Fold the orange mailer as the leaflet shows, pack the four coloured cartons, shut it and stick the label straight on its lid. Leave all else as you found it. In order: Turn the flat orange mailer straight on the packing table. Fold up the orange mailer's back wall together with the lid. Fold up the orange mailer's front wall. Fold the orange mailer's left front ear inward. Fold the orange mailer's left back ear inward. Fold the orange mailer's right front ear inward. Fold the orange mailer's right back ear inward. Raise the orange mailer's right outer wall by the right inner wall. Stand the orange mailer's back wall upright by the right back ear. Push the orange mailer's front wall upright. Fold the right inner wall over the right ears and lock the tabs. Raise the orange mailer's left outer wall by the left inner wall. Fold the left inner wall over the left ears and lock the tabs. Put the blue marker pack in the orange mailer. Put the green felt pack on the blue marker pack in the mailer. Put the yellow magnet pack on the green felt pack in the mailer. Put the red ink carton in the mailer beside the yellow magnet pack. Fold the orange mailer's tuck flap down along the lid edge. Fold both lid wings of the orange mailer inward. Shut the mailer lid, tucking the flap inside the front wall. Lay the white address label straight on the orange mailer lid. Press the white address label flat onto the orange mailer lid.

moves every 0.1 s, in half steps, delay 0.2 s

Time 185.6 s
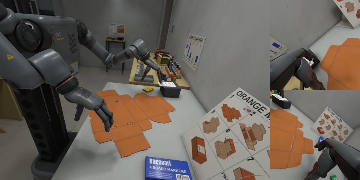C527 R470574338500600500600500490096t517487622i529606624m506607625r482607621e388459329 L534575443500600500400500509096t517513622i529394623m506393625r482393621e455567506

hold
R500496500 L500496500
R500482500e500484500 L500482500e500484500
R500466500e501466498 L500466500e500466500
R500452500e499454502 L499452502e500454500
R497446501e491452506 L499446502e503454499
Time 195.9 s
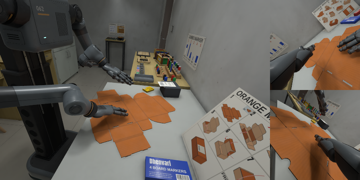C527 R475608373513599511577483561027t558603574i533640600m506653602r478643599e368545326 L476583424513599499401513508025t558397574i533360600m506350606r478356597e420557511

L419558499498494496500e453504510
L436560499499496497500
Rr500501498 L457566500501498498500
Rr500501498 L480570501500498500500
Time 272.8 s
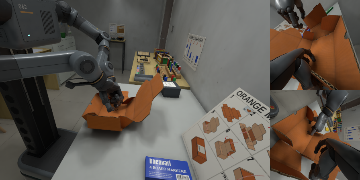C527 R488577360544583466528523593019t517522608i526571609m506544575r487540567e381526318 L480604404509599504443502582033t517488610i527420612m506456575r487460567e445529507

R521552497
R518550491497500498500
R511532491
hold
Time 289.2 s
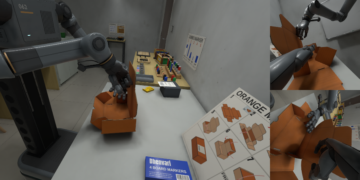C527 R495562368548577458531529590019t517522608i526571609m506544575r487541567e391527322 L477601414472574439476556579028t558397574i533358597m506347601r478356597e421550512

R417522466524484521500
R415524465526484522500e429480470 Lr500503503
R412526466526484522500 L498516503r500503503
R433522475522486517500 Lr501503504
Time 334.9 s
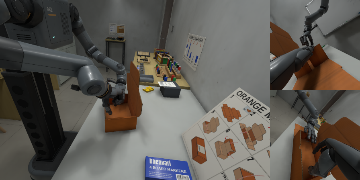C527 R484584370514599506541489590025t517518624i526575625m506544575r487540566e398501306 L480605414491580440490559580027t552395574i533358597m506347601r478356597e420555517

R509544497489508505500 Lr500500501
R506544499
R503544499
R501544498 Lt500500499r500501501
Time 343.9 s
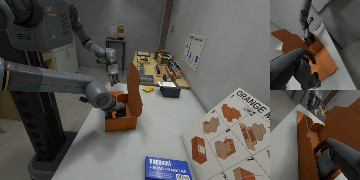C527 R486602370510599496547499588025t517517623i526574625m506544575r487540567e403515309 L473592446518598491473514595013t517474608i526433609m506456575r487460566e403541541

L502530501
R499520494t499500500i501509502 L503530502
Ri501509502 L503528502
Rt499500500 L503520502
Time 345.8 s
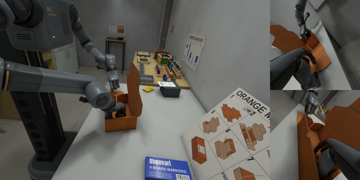C527 R486602369510599496547499588025t516518623i526575624m506544575r487540567e403515309 L473602447518598491473514595013t517474608i526433609m506456575r487460566e402543540

Ri501511502 L503510499
L504510498
L504510498
L503510499
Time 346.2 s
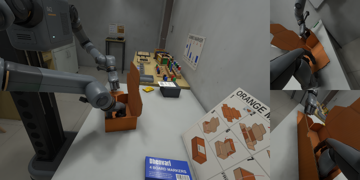C527 R486602369510599496547499588025t517518623i526575625m506544575r487540567e403515309 L473604447518598491473514595013t517474608i526433609m506456575r487460566e401544539

L503510499
L503510499
L503502499
hold
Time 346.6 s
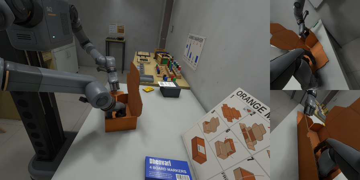C527 R486602369510599496547499588025t517518623i526575625m506544575r487540567e403515309 L473605447518598491473514595013t517474607i526433609m506456575r487460566e401544539

hold
L504502501
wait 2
L506502499
L506502494
Ri501512501 L506504492
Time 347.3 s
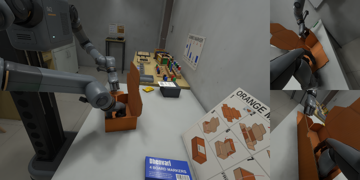C527 R486602369510599496547499588025t517518623i526575625m506544575r487540567e403515309 L473605447518598491473514595013t517474608i526433609m506456575r487460566e401544539

L505504489501500503500
L505504489t500501500
L506504487
L506502487
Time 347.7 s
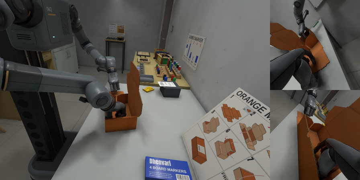C527 R486602369510599496547499588025t517518623i526575625m506544575r487540567e403515309 L474605445517598491472513595013t517474608i526433609m506456575r487460566e402545538

Ri501512500 L503502499
hold
Lt501499500
Rt499500500i501512501 Lt500499500
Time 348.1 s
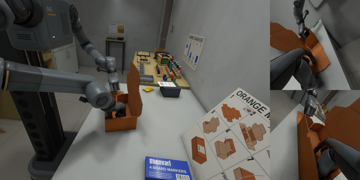C527 R486602370510599496547499588025t517518623i526575625m506544575r487540567e403515309 L474605445517598491472513595014t517475608i526433609m506456575r487460566e403546537

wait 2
Rt500499500 L505498496
L504490493499500497500
L505478489497502493500t501498500
Ri501512502 L504466486494502491500
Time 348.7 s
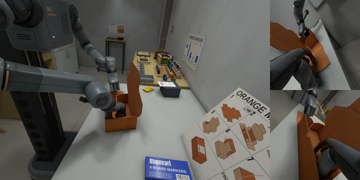C527 R486602369510599496547499588025t517518623i526575624m506544575r487540567e403515309 L474605444517598491472513595014t517475608i526433609m506456575r487460566e403546537

L506458480495502489500
L507454471495502489500t500496498
L511456462496502488500t500495498
L512462453499500487500t500494497
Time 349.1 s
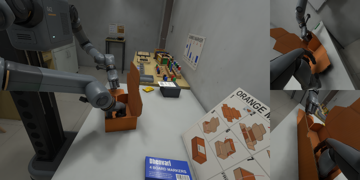C527 R486602370510599496547499588025t517517623i526574625m506544575r487540567e403515309 L474599443523597489474517595016t517477609i526433609m506456575r487460566e401545538

L513474451502500489500t500493498
R499522494 L513488456502500494500
L510498473501500496500
R499522497i501513500 Lt502497501
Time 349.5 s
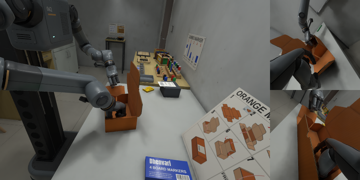C527 R486602370510599496547499588025t517517623i526574625m506544575r487540567e403515309 L475589436531594488476519595014t516475606i526433609m506456575r487460566e402549534

L502512516498500503500
L495518540496500509500t501500502
R499520497 L492532555497500512500t501502502
Rt500500501 L492546555496500514500t501502502
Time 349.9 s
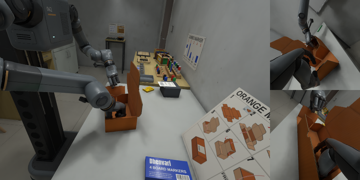C527 R486602369510599496547499588026t517517623i526575625m506544575r487540567e403515309 L476588434532594488477520595009t517470605i526433609m506456575r487460566e402550532

L496550543488502511500t500503501
Rt500501500i501512501 L501548527476504508500
L504536515478502504500t499502500e513472523
Ri501511501 L507516507489500502500e506488509
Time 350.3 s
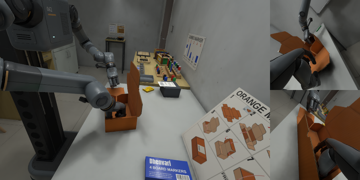C527 R486602369510599496547499588026t517517624i526576625m506544575r487540567e403515309 L474596444524596483476523594012t518473608i526433609m506456575r487460566e401542541

Le502498501
hold
Rt500499500i501511501 Lt500499500
L506504487502500501500t500495500i500505500
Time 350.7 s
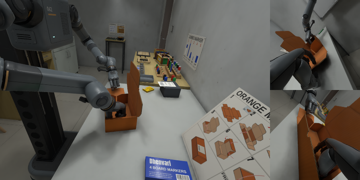C527 R486602369510599496547499588025t517518624i526575625m506544575r487540567e403515309 L474601446522594473476532592013t517474608i526433609m506456575r487460566e402538544

L509506468503500502500
L512496460508500503500i500505500
L510478466514498504500i500505500
L508468474519498501500i500505500
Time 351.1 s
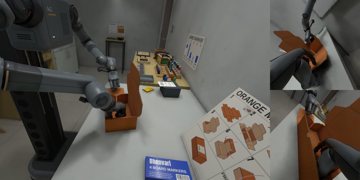C527 R486602369510599496547499588025t517518624i526575625m506544575r487540567e403515309 L474601443522594474476531592008t517471608i526436609m506456575r487460566e403541542

L508470477518498495500t500504500i500505500
Ri501511501 L508474477515498488500i500505500
L508480477514496486500i499505500
L506484480512498489500i500505500
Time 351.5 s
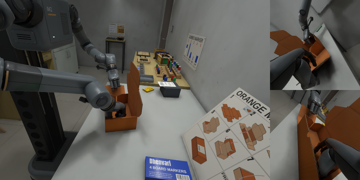C527 R486602369510599496547499588025t517518624i526575625m506544575r487540567e403515309 L476596437522596485475520595005t517471608i525442609m506456575r487460566e404547535

L506486484510498492500t500499500
L506492492506500494500t500496499i500501499m500500499
Lt501493497i500502497m500500497r500500498
L503502499500500500500t501492497i500504496r500500497
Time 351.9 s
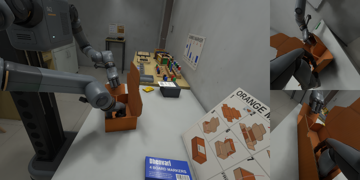C527 R486602369510599496547499588025t517518624i526575625m506544575r487540567e403515309 L477591433531595495475514596006t517474608i524447609m506456575r487460566e404551530

Lt501494497m500500497r500500497
Lt501493498i500505498m500500497r500500497
Lm500500497r500500497
Li499506498m500500497r500500497
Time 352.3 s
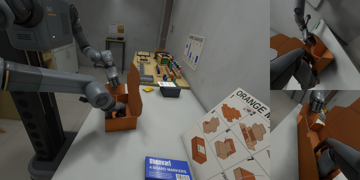C527 R486602369510599496547499588025t517518624i526575625m506544575r487540567e403515309 L477591433532595495475513596000t518468606i524450606m506456572r487460563e404552529

Lt500493498m500500497r500500497
L504502498502500501500i499507497m500500497
Ri501510501 L506502487514496504500t501492497m500500497r500499498
L509500475528492509500m500500497r500499498
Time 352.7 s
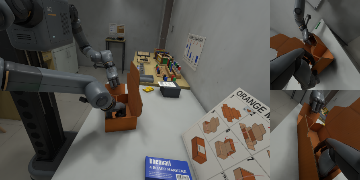C527 R486602369510599496547499588025t517518624i526575625m506544575r487540567e403515309 L477591433532595495475513596000t518468607i524450607m506456569r487460560e403552529

L512498467534490510500
L512498464534490510500
L512498460534490510500m500499499r500499499
L514498457534490510500m500499499
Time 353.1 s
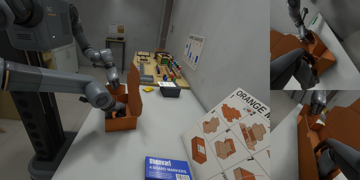C527 R486602369510599496547499588025t517518624i526575625m506544575r487540567e403515309 L478591429526596515469494595000t517467607i524452607m506456565r487459557e414556517

L515492452534490510500r500499499
L514486449532490509500
L515478448524492507500r500499500e562482421
L515470448516494506500e564470439
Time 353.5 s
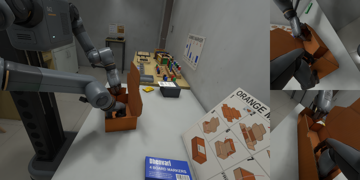C527 R486602369510599496547499588025t517518624i526575625m506544575r487540567e403515309 L479590422518591537464471589000t517468607i524452608m506455564r487458557e425557503

L515468452509498504500e560466456
L515470452e555464464
L514476449499500502500e548464467
L515482448e544464467
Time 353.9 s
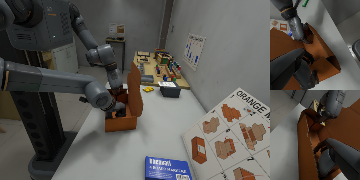C527 R486602369510599496547499588025t517518624i526575625m506544575r487540567e403515309 L481583412513586550461458582000t516468607i524451609m506455563r486457557e438551490

L512492464e526476479
Lt503491497i500508494
hold
L504502501
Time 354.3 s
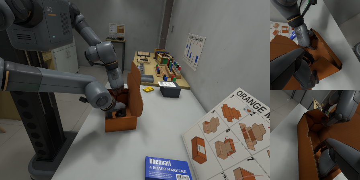C527 R486602369510599496547499588025t517518624i526575625m506544575r487540567e403515309 L483579403512585550462457582000t516467607i524451608m506455563r486457557e447545483

hold
L503502509494500498500t501496499i500504498e502500523
L500500526486504496500t500501500i500500501e498506554
L495500540482506495500i500499500e486512572
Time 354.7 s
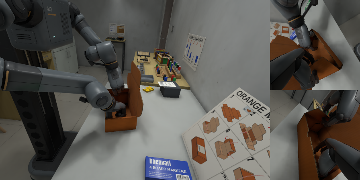C527 R486602369510599496547499588025t517518624i526575625m506544575r487540567e403515309 L483579403512586550461458582000t517467607i524451608m506455563r486457557e447544485

L495500544479506496500t500502500i500498500
L496500543479506496500t500502500i500497500
Ri501510502 L495500540482506495500t500504500i500496500
L495494537482506495500t500509501i501487500m500501504r500502504
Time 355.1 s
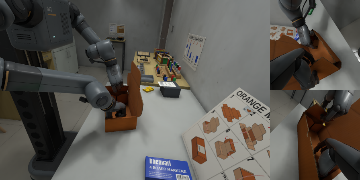C527 R486602369510599496547499588025t517518624i526575625m506544575r487540567e403515309 L482578409517591538463470588000t516468608i524450609m506455563r486457557e444546496

L494486534482506495500t501512500i502483500m500500506r500501505
L497474529482506495500t501514502i502480500m500500506r500501505
Ri501510500 L501460524483506496500t500510502m500500506r500501505
R499520497 L501450517483506496500t500505501m500501505r500501505
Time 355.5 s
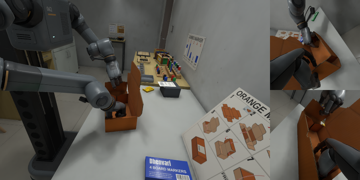C527 R486601369510599496547499588025t517518624i526574626m506544575r487540567e403515309 L480576418523595523466486593017t517479608i526435609m506455568r487458561e435548513

Ri501511500 L501444513483506496500t500500498m500501504r500501504
L503458509489504498500t500498498
L502482504t500497498
L504498501t500497499m500500501
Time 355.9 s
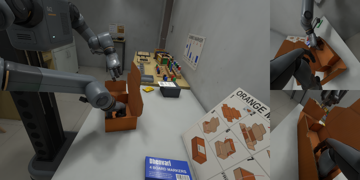C527 R486602369510599496547499588025t517518624i526575625m506544575r487540567e403515309 L479566421527596511470498595029t517486609i527425609m506456573r487459566e433547519

Lt500498500
hold
Lt500500502i500498503
Lt500505508i501492510
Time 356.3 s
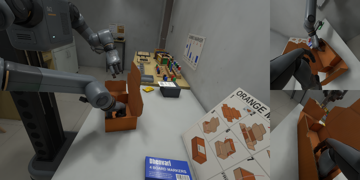C527 R486602369510599496547499588025t517518624i526575625m506544575r487540567e403515309 L479563421528596509471499596025t517483608i527425609m506456575r487460566e433546520

Lt500516514i502480515
Lt500524512i502475511
Ri501510500 Lt500524506i502480504
hold
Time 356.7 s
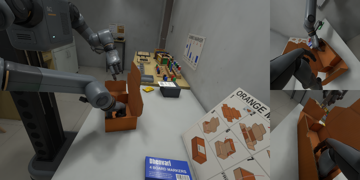C527 R486602369510599496547499588025t517518624i526575625m506544575r487540567e403515309 L479563421528596509471499596043t517492619i528410623m506456575r487460566e433546520

Ri501510500
Lt500503500i500499500
R499518497
hold
Ri501509502 Le492510494
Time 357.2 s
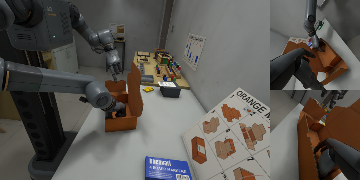C527 R486602369509599496547499588025t517518624i526576624m506544575r487540567e403515309 L479563421528596509471499596071t517513622i529394624m506456575r487460566e433546520

R499520497 Le469532475
L504502498500500500500e449550454
Le441552444
Le438550437
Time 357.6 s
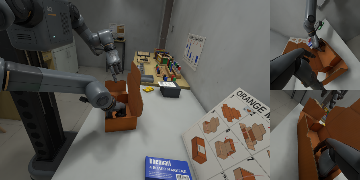C527 R486602370510599496547499588025t517517624i526575625m506544575r487540567e403515309 L479563421527596509471500596071t517513622i529395624m506456575r487460566e430549518

Le437542432
Le438536427
Le440528427
Le459516446
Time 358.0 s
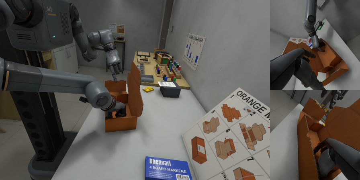C527 R486602370510599496547499588025t517517624i526575625m506544575r487540567e403515309 L479563421527596508471500596071t517513622i529395624m506456575r487460566e417559505

Ri501511501 L506500499
hold
hold
hold
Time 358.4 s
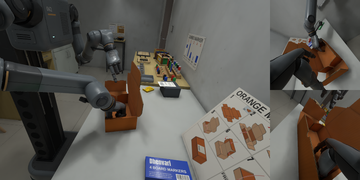C527 R486602370510599496547499588025t517517624i526575625m506544575r487540567e403515309 L479563421527596509471500596071t517513622i529395624m506456575r487460566e409563494

L499504512496502499500t500496501i500502501e493500524
L493506524493504500500t500491502i499507502e482500538
L492506531492504502500t500486501i499511501
R499520497 L493506532491504503500t500488501i499512501
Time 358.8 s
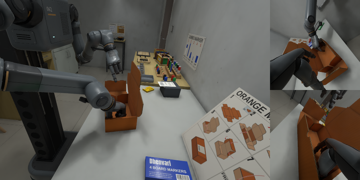C527 R486602369510599497547498588025t517517624i526575625m506544575r487540567e403515309 L479564423528596507472502596069t517511622i529396624m506456575r487460566e408563496

L495506530491504503500i499510499
L495506530492504502500i499510500
L493506529490504501500t500497498i499510500
L493508529491504503500t500492499i499511500
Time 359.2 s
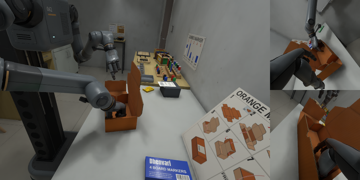C527 R486602369510599496547499588025t517517624i526575625m506544575r487540567e403515309 L476565429527596499475508596047t517497625i527411625m506456575r487460566e402563502

L495508530491504503500t500489500i500504500
L495506530492504502500t500491500i500504500
L495506530492504502500t500498500i500504499m500500499
L496510528492506502500t500502500i500502500m500499500
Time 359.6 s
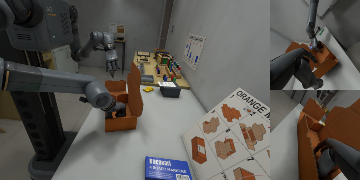C527 R486602369510599496547499588025t517517624i526575625m506544575r487540567e403515309 L474566436526596492478514596034t517489624i527420625m506456575r487460566e395562508

L497520522490504501500m500500501
L500530514487504498500t500496500i500504500m500500499e459494504
L501540506485504497500t500498500i500499500m500501500
L504546498482504498500t500497500i500502500
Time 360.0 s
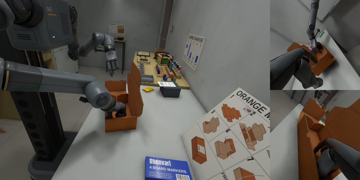C527 R486602370510599496547499588025t517517624i526575625m506544575r487540567e403515309 L472568441526595484481522596033t517489624i526423625m506456575r487460566e388561512

L509540487478504497500i500498500m500500501
L512532474471506493500i500499500
L513526466467508492500t500499500
L514524464467508492500e502500501
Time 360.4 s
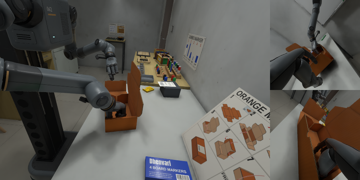C527 R486602370510599496547499588025t517517624i526575625m506544575r487540567e403515309 L473576439527591468485536592029t517486624i526424625m506457575r487460566e381559512

L514522464467506492500e507502500
L513524463467506492500e509506489
L513526463465508491500e513508480
L515526462467508492500i500499500
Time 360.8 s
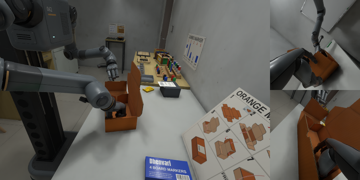C527 R486602370510599496547499588025t517517624i526575625m506544575r487540567e403515309 L475581429531576443494561579029t517485624i526423625m506456575r487460566e381560511

L515520462479504496500
Ri501511501 L512512460
L510506459508498503500
L509502458518496505500
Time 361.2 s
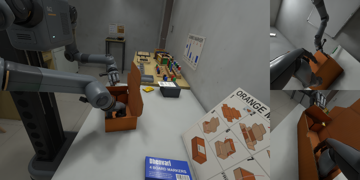C527 R486602370510599496547499588025t517517624i526575625m506544575r487540567e403515309 L477584422532564430499574568030t517485624i526422625m506456575r487460566e384562507

L509498458523496505500
L509498458524496507500i500501500
L510498459521494504500i500501500
L510500463517496504500i500501500e519506479
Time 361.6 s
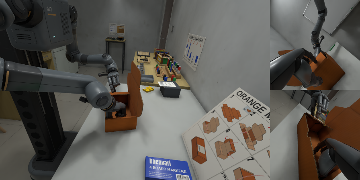C527 R486602369510599496547499588025t517517624i526575625m506544575r487540567e403515309 L479585413531574440496564576030t517485624i526422625m506456575r487460566e388563504

L508504477511498502500e516502491
Le507500500
hold
hold
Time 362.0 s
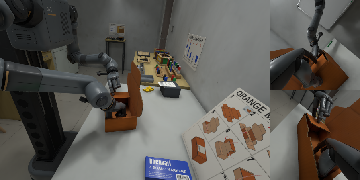C527 R486602369510599496547499588025t517517624i526575625m506544575r487540567e403515309 L480584407530580448492556582030t517486624i526422625m506456575r487460566e391564500

L504506501502500501500i500503500
L505510503502500504500t500499500i500505500
L505512503
L505512503501498503500t500497500i500503500
